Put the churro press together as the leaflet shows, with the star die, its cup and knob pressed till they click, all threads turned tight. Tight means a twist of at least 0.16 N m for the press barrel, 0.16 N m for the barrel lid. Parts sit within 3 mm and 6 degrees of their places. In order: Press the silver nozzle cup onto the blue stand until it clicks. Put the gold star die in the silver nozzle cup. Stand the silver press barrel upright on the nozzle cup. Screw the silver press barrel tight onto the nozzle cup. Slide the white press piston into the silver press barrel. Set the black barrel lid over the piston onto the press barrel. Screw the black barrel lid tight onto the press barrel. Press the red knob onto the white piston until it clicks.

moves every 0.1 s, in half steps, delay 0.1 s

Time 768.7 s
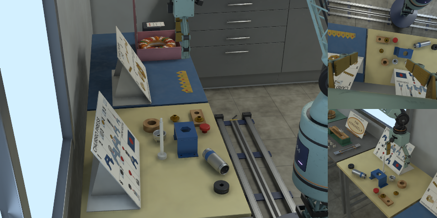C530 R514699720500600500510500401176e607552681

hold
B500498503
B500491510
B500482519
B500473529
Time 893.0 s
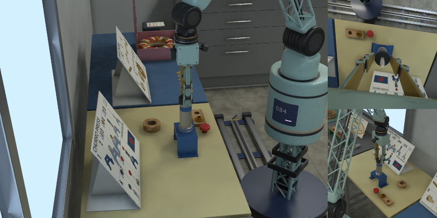C530 R516727668500600499510499401065e588561715

R500500500500502500482
hold
hold
hold
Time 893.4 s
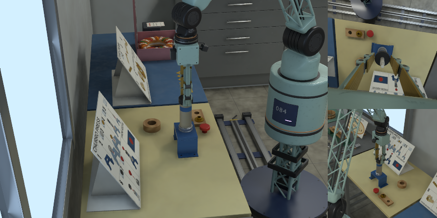C530 R516727668500600499510499400058e588561715

hold
hold
R500500500500508500500
R500500500502538499500
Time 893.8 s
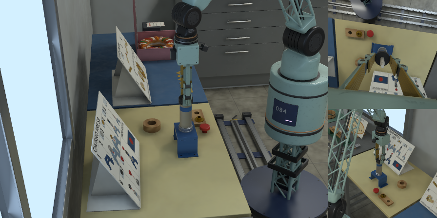C530 R516727668500600499509499400057e588561715

R500500500502566499500
R500500500500580500500
R500500500500582500500
R500500500502580499500
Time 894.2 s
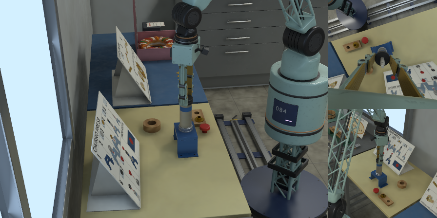C530 R516727668500600499461499408056e588561715

R500500500502580499500
R500500500500580500500
R500500500500580500500
R500500500499582498500
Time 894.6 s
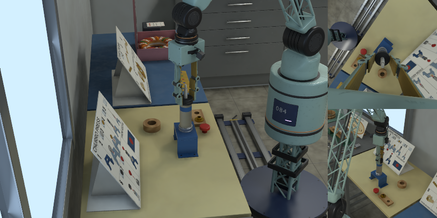C530 R516727668500600500415499447056e588561715

R500500500499582498500
R500500500500582500500
R500500500500584500500
R500500500500564500500
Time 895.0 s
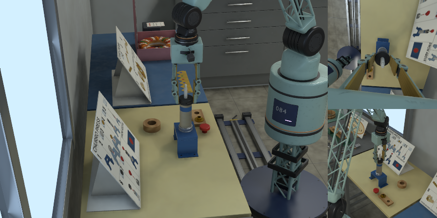C530 R516727668499600500400499504057e588561715

R500500500499530498500
hold
hold
R501500502500508500500
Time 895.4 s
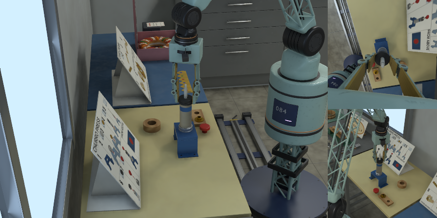C530 R516727668500600500403500522056e588561715

R501500502500518500500
R500500500500528500500
R500500500502524499500
hold
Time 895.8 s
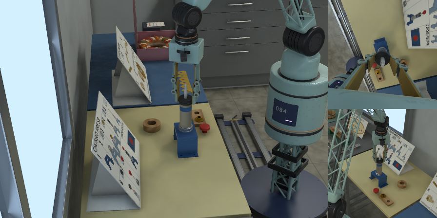C530 R516727668500600500406500533057e588561715

hold
R500500500498504501513
hold
hold
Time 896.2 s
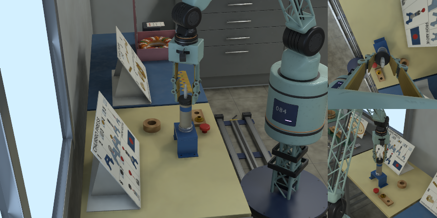C530 R516727668500600500406500535056e588561715

hold
hold
hold
hold
hold
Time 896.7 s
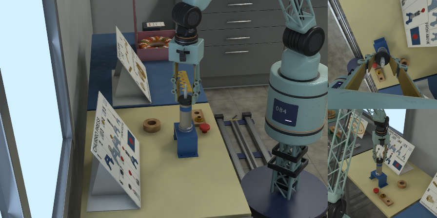C530 R516727668500600500406500535060e588561715

hold
hold
R500480500
R500454500
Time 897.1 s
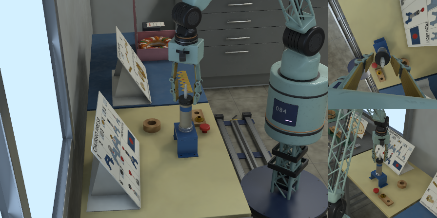C530 R516727668500600500407500536070e588561715

R503418501
R503400501
R511410511502498499500
R523436528
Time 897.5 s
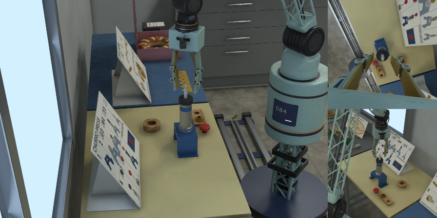C530 R516712668499600499407500537070e596556720

R544474554501496497500
R563506576501494497500
R567544579501492497500
R558572568501490497500
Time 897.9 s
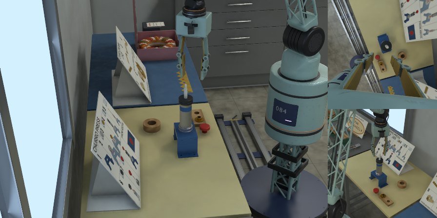C530 R525705679499600499406500534070e607550729

R543596552502490499500
R533608541504490499500
R524616529504490499500
R519618521502490499500
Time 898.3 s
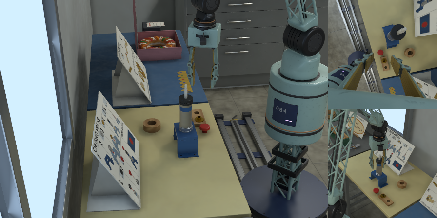C530 R535724691500600499404500526070e604551730

R514618514500492500500
R511616511500492500500
R505606507501492502500
R503592503501494502500
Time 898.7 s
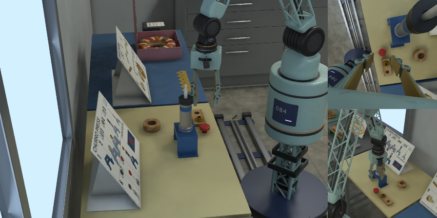C530 R538753695501600500402501519070e581564718

R503576501
R501560502499498503500
R503538501499498503500
R501524502
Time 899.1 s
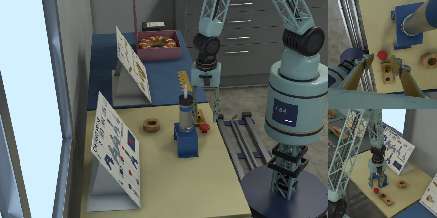C530 R539768695501600500401501517070e571571713

R500512500
R500506500
hold
hold
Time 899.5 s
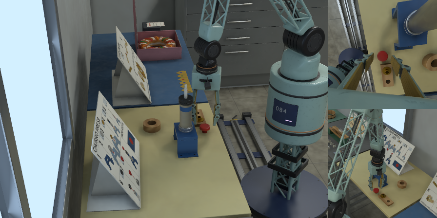C530 R539771695500600500401500516070e569573711

hold
R500522500
R500542500
R499542498
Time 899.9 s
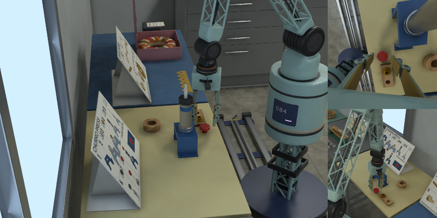C530 R539774695500600500401500516070e565577709

R500524500
R500510500
hold
hold
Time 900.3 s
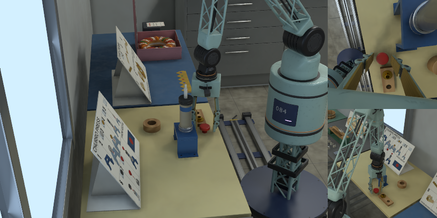C530 R539779695500600500401500516070e562580707

R500500500500498500467
hold
hold
hold
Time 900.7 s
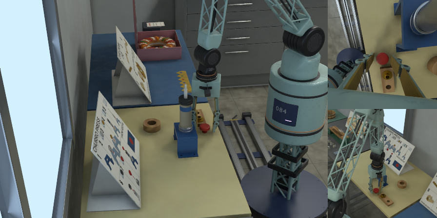C530 R539779695500600500401500515054e562580707

hold
hold
hold
hold
R500478500
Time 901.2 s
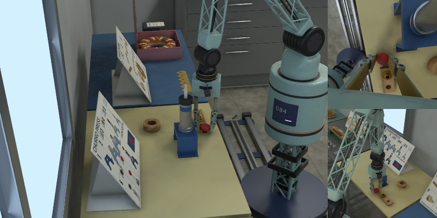C530 R539779695500600500401500515045e562580707

R500452500
R500414500
R497392497
R499376496
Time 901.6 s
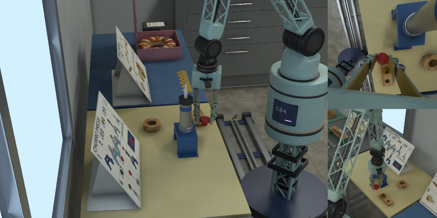C530 R539766695499600500401499515045e570572712

R495374493
R492374490
R489374487
R485376482
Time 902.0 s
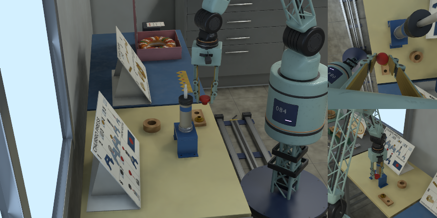C530 R537739693499600499401499516045e592557724

R481378477
R473382469
R465388460
R453406445
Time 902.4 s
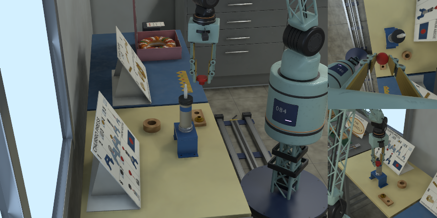C530 R533712688499600500401499515045e609549732

R443426434
R438460427
R441488430
R454510447
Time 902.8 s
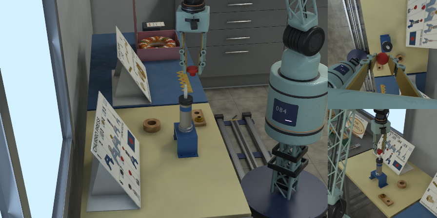C530 R521699674501600501401501516045e606551728

R473516468
R485518484
R493516494
R499510498
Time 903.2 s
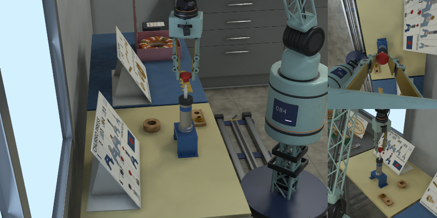C530 R516702668501600501401500515045e599555722

hold
R500500500
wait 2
R500506500
R500512500
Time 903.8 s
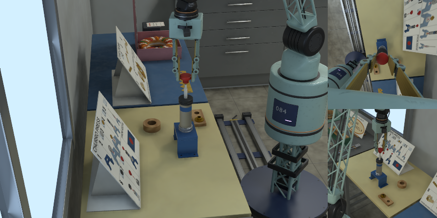C530 R516703668500600500401500515045e599555722

R500514500
R500512500
R500510500
R500508500
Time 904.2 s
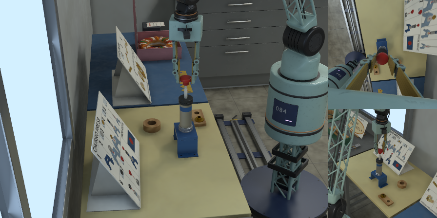C530 R516705668500600500401500515045e598555721

R500504500
hold
hold
R500508500
R501516502
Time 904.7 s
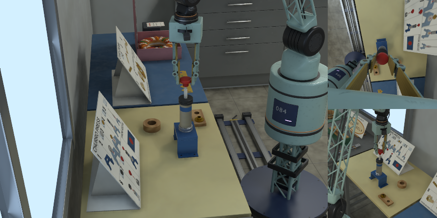C530 R516706668500600500401500515045e598555721

R500518500
R500510500
R500508500
R500508500
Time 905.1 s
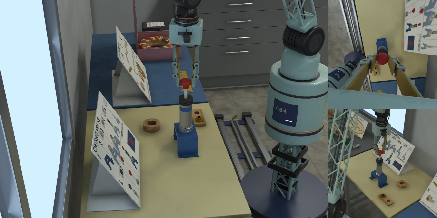C530 R516709668500600500401500515045e597556720

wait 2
R500514500
R500520500
R500524500
R500524500
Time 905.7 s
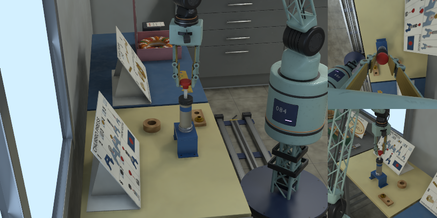C530 R516709668500600500401500515045e596556720

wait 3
R500514500
R500508500
R500502500
R500498500
R500496500
hold
